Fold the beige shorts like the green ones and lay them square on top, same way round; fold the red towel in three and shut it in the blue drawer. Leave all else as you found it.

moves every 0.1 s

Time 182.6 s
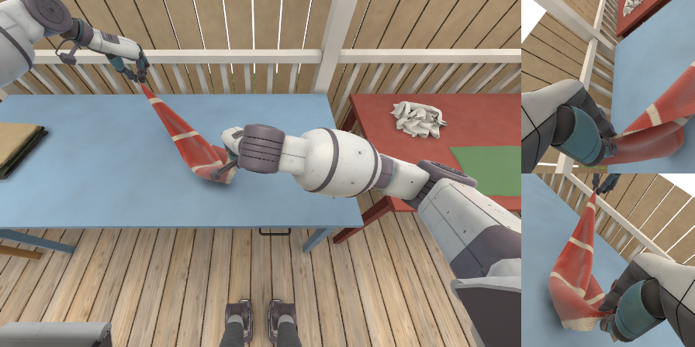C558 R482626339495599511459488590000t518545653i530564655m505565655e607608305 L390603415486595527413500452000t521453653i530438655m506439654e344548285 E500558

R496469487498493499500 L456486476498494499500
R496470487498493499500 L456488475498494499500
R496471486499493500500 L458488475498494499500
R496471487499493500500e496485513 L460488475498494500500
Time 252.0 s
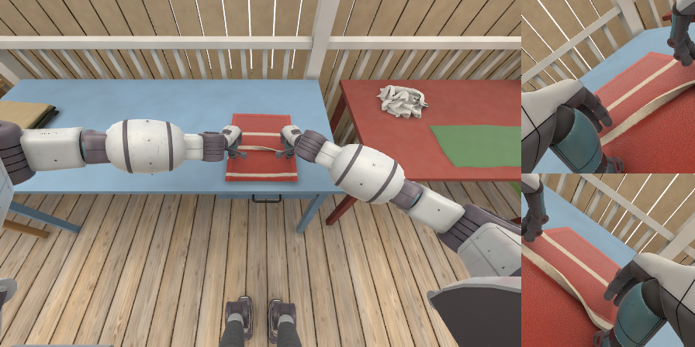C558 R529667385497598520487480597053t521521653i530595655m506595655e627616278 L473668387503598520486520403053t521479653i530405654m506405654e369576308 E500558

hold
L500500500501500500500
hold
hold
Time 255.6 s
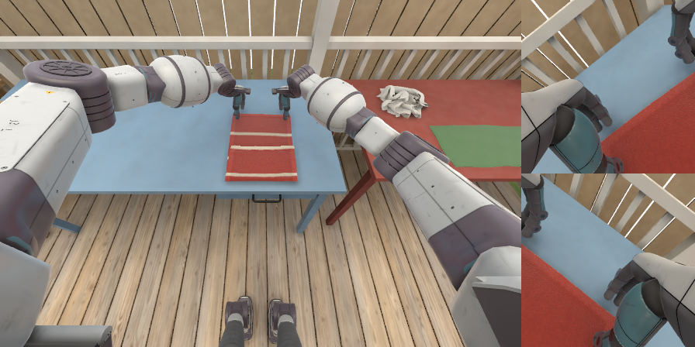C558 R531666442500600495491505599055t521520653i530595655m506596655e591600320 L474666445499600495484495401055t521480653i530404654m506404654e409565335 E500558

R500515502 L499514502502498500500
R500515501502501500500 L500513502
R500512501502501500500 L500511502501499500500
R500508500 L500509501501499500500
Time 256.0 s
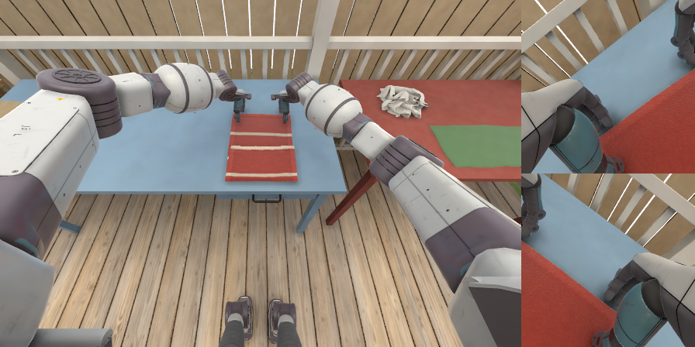C558 R531672443500600498493502600055t521520653i530595655m506596655e589602318 L474671445499600497486497401055t521480653i530404654m506404654e411569335 E500558

R500504501
R500501500500501500500 L500501500
R500501500
Rt500501501
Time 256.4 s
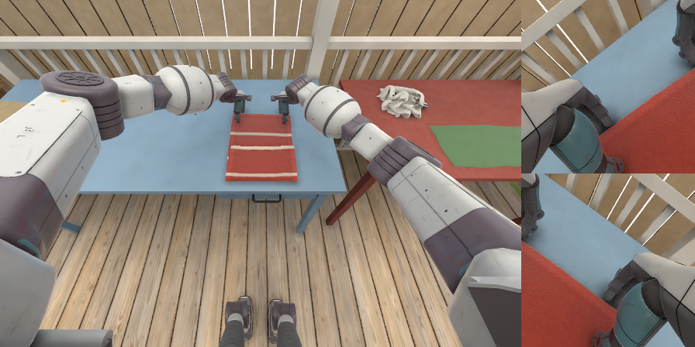C558 R531673443500600498494502600055t521520653i530595655m506595654e589603319 L474672446500600498487498401055t521480653i530404654m506404654e411569335 E500558

hold
hold
L500501500
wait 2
R501502499t500504500i500497500m500496500 L500502499t500497500i500503500m500503500
R501503498t500506500i500495500m500495500 L500503498t500495500i500505500m500504500
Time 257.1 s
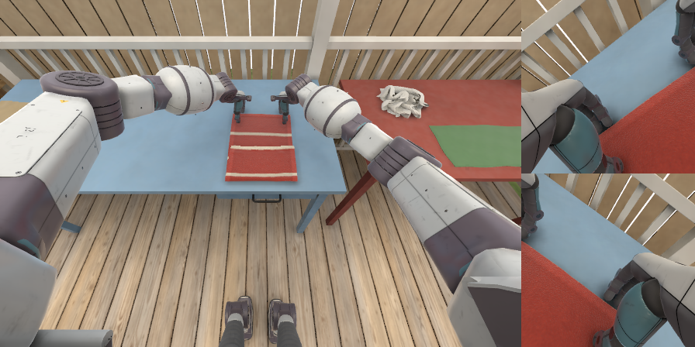C558 R531673443500600498494502600052t521521654i530594655m506594655e589603319 L474672445499600498487498401053t521478653i530405655m506405654e411569335 E500558

R501503497m500495500 L500503497m500504500
R501503497t500506499i500495500m500495500 L499503497t500496500i500505500m500504500e498498500
R501503497t500506499i500495500m500495500 L499503498t501496500i500505500m500504500
R501503498499500500500i500495500m500495500 L499503498499500500500t501497500m500504500
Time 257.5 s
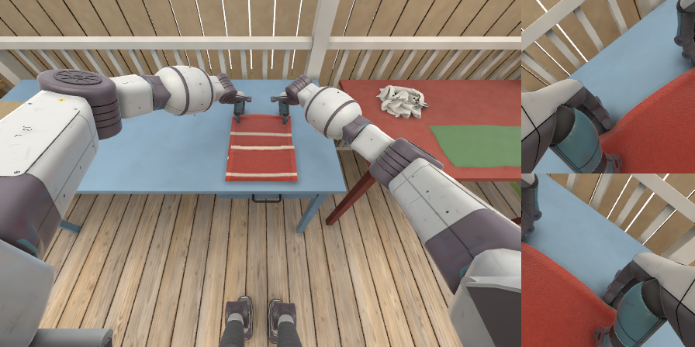C558 R531673442500600498494502600040t521527653i530588655m506587654e590603318 L474673444499600498487498401043t521474653i530411655m506410654e410569335 E500558

R500503498t500504500i500495500m500495500 L499503498t501497500i500505500m500504500
R500503498i500495500m500495500 L499503498499500500500t501497500i500505500m500504500
R500503497499500499500t500504500i500495500m500495500 L499503498t501497500i500505500m500504500
R500503497498500499500t500504500i500494500m500495500 L499504497499500500500t500496500i500506500m500504500
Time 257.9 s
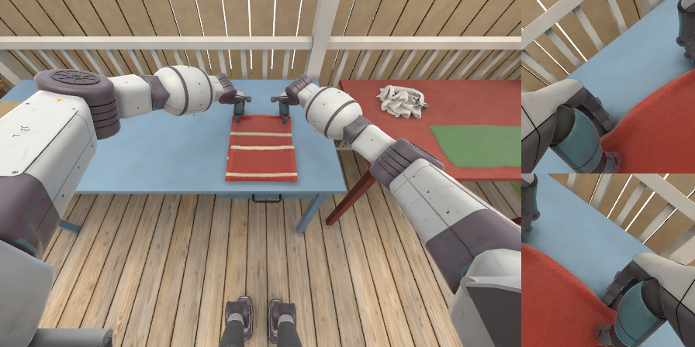C558 R531673441500600497494503600031t521531653i530584655m506581655e590604318 L474672444500600497487497401035t521470653i530414655m506415654e410569335 E500558

R500503497t500504500i500494500m500495500 L499504497498500500500i500506499m500504500
R500503497t500504500i500494500m500495500 L499504497t500497500i500506499m500504500
R500503497498500500500t500504500i500493500m500495500 L499504497498500501500t500497500i500506499m500504500
R500503497t500504500i500493499m500495500 L499503497t500497500i500504500m500504500
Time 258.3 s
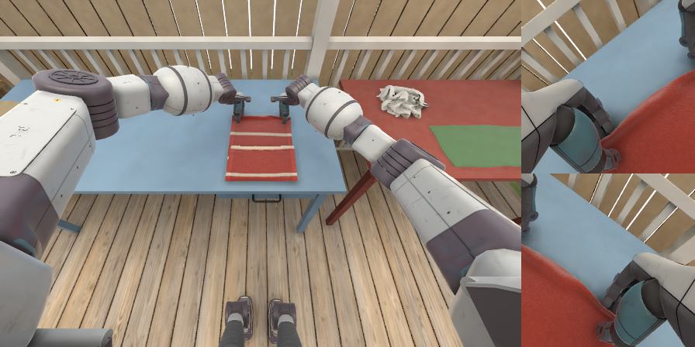C558 R531673440500600495494505600021t521535653i530578655m506575655e591604318 L473673442500600495487495401026t521466653i530419654m506420654e409568335 E500558

R500503497t500504500i500493499m500495500 L499503497t500497500i500504500m500504500
R501503497498499500500t500504500i500493500m500495500 L499503497498500500500t500497500i500504500m500504500
R501503497t500504500i500495500m500495500 L499503497m500504500
R500503497498500499500t500504500i500494500m500495500 L499503497t500497500i500504500m500504500
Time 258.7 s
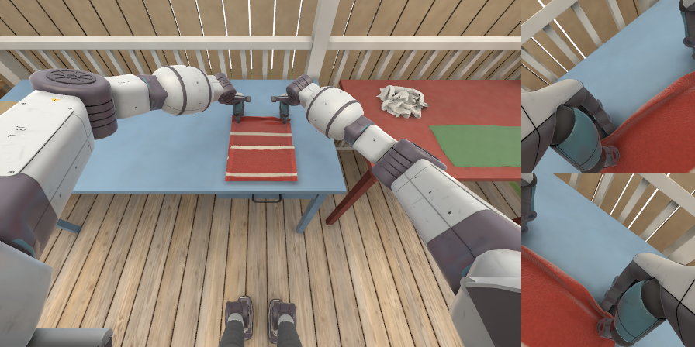C558 R532673439500600494493506600010t521540653i530572655m506570655e591604317 L473672441500600494487494401018t521462653i530422654m506425654e408568334 E500558

R500503498t500505500i500493499m500494499 L499503498499500501500i500504500m500504500
Rt500505500m500494500 Lt500497500i500504500m500504500
Rt500505500i500493500m500494500 Li500505500m500504500
Rt500506500i500494500m500495500 Lt500497500i500505500m500504500
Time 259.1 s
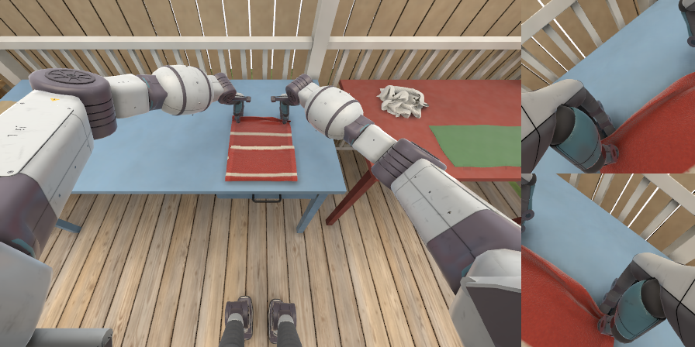C558 R532673438501600493494507600002t521542654i530566656m506564656e591603317 L473672441499600494487494401011t521459653i530426655m506430654e408568334 E500558

Rt500507499i500494499 Lt500497500i500505500m500504500
Rt501511497i500492497m500495497 Lt500497500i500506500m500505500
Rt502525491i499483493m500490495 Lt500496500i500506500m500505500
Rt504537485i498475489m501486493 Li500506499m500505500
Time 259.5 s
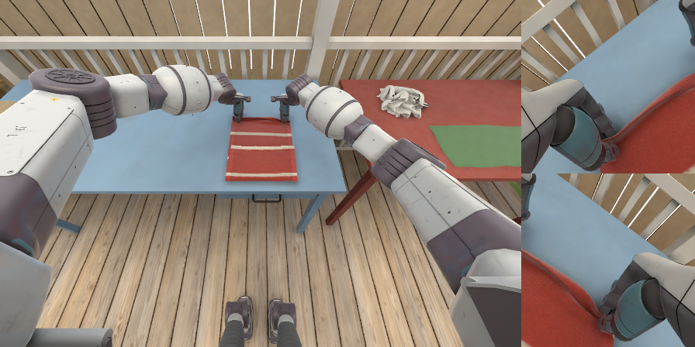C558 R532673438501600493494507600000t522545654i530564655m505562655e591603317 L473672441499600494487494401004t522457653i530431655m506435655e408568334 E500558

Rt504539482i498473487m501486492 Lt500496500i500507499m500505500
Rt504538483m502487493 Lt500495500i500507499
Rt504539483 Lt500499500
Rm503491495 Lt500490497i500507497m500504498
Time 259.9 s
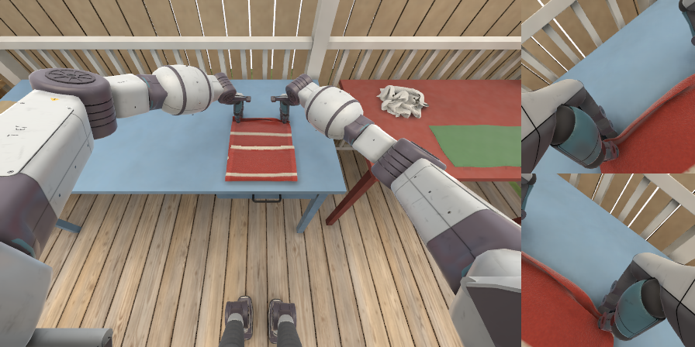C558 R532673438501600493494507600000t522546654i530564655m506559654e591603317 L473672441499600493487493401002t522458654i530434656m506437655e408568334 E500558

Rm501489494 Lt502476491i499516493m500509495
Lt504463485i498524489m501513493
Lt504461483i498526488m501514493
Ri498473487m503491495
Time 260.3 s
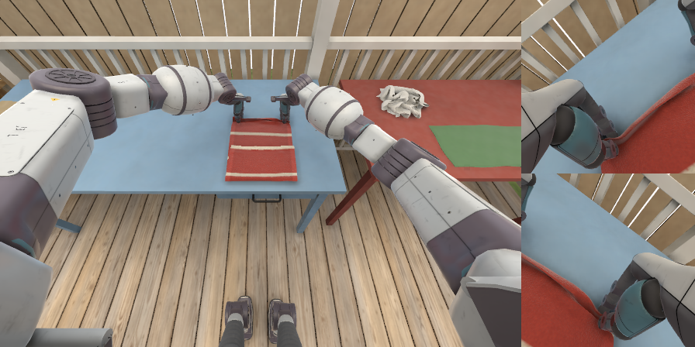C558 R532673438501600493494507600000t522546654i530564655m504558653e591603318 L473673441499600493487493401000t522455653i531436655m504440654e408568335 E500558

L500503501
hold
Rm502490494
R500500499 L500500500
R500496497 L500496498
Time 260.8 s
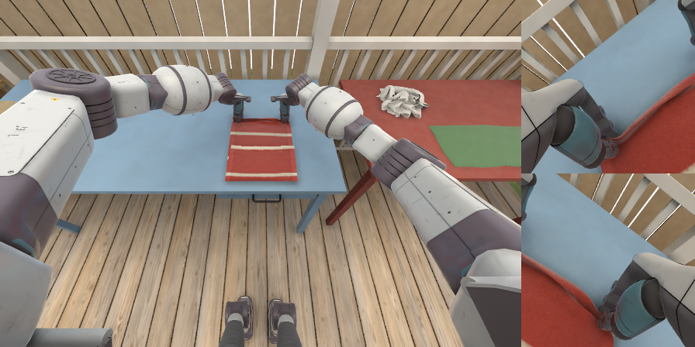C558 R532672438501600493494507600000t522546654i530564655m505559654e591603317 L473672440499600493487493401000t522455653i530436655m503440654e408568334 E500558

R500491495501500500500 L500491496501500500500
R500486492e514496496 L500486492
R501482488502499501500 L499482488502500499500e483486496
R500479485 L499480485
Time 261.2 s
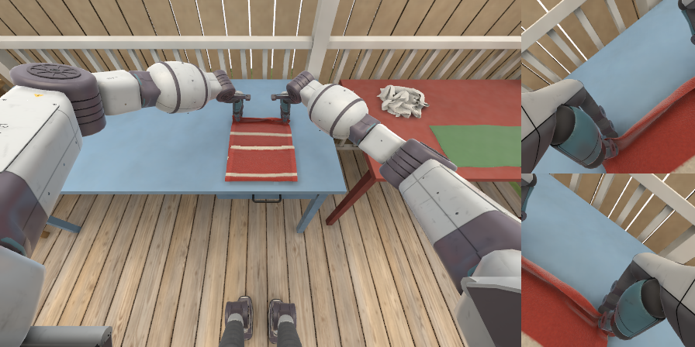C558 R531667435501600495493505600000t522546654i530564655m505559654e597602315 L473667437499600495487495401000t522455653i530436655m503440654e403564333 E500558

R501479482501499500500 L499478482502501500500
R500478480502499500500 L500479479501501500500
R501478478 L499479478502501500500
R500477477502500501500 L500477477e477486491
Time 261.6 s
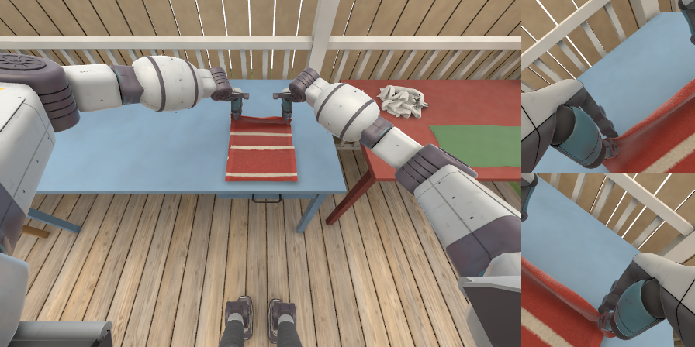C558 R532658427500600498492502600000t522546654i530564655m505559654e605602311 L473658430499600498486498401000t522455653i530436655m503440654e393558330 E500558

R500478475 L500479474501500499500e478486490
R501480474501499500500 L500480474501500499500e479488490
R500478475502499500500 L500480474502500499500e479489489
R500481473502499500500 L500482472501501500500
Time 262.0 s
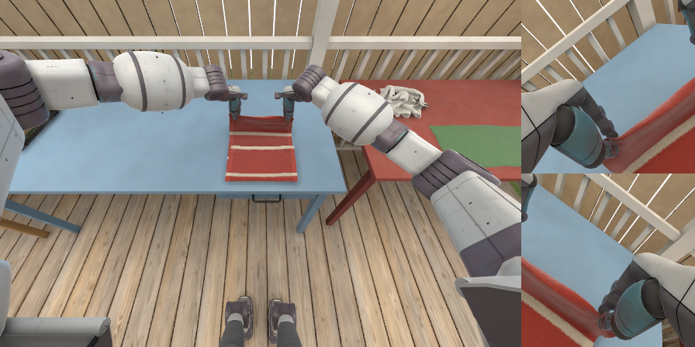C558 R531648417500600501491499600000t522546654i530564655m505559654e613601306 L473649419501600502486502401000t522455653i530436655m503440654e384553326 E500558

R500482472 L499482471501501500500
R500482471501499500500e518495489 L499482471502501500500
R500485470502499500500e518496487 L499486469
R501488468e518498486 L500489468501500500500
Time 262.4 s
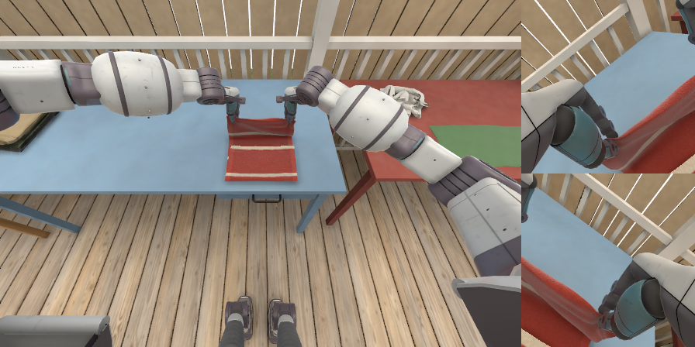C558 R531641405500600505490495599000t522546654i530564655m505559654e621600301 L473642407501600505484505401000t522455653i530436655m503440654e376551320 E500558

R500496468501499500500e516502484 L500495468501500499500
R501505468501500500500e515504482 L500505468502500499500
R500512469502500500500 L499511469
R500512471502499500500 L499513470502501500500
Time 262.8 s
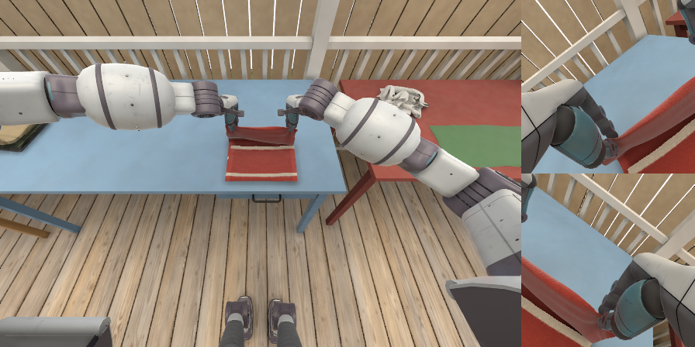C558 R531641392499600508490492599000t522546654i530564655m505559654e627602293 L472642394502600508485508401000t522455653i530436655m503440654e369552315 E500558

R500515471501499500500 L500514471e491510490
R501515474501499500500 L500515473501501500500e493509492
R500510484 L500509484501500500500
hold
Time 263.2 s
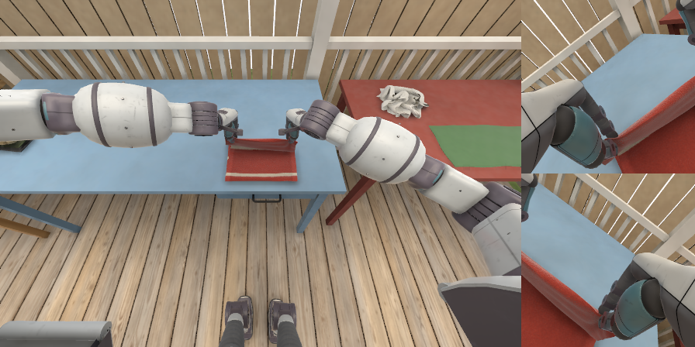C558 R531647382499600510489490599000t522546654i530564655m505559654e631605286 L472646385502600510483510402000t522455653i530436655m503440654e366556311 E500558

R500500501500500500500
L500501501
hold
hold
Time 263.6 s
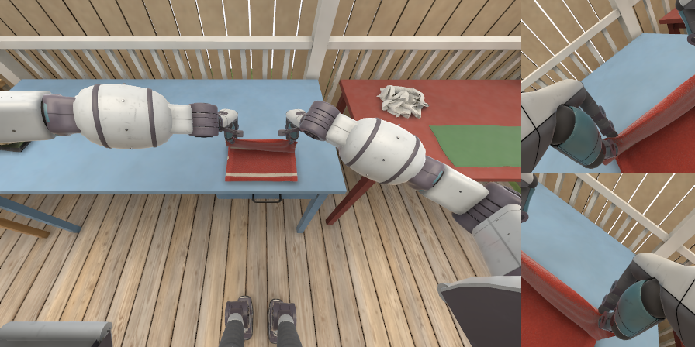C558 R531647382499600510489490599000t522546654i530564655m505559654e631605286 L472647384502600510484510402000t522455653i530436655m503440654e366556311 E500558

R500499499
R500500498 L500500499
hold
hold
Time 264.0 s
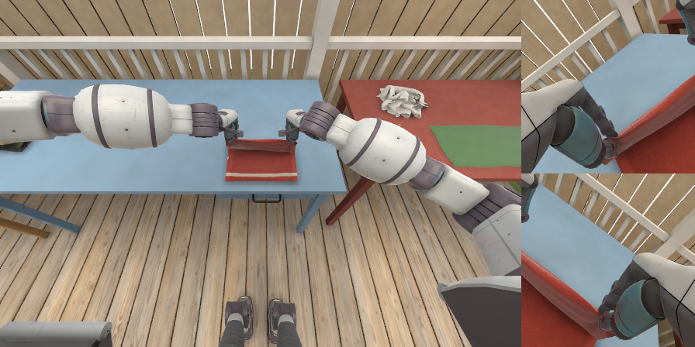C558 R531647381499600510489490599000t522546654i530564655m505559654e631605286 L472647384502599510484510402000t522455653i530436655m503440654e366556311 E500558

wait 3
R500502495 L500502496
R500505488501500500500 L500506491501500500500
R500509480502500500500 L499511484502500500500
R500512474503499500500 L499514479502500499500
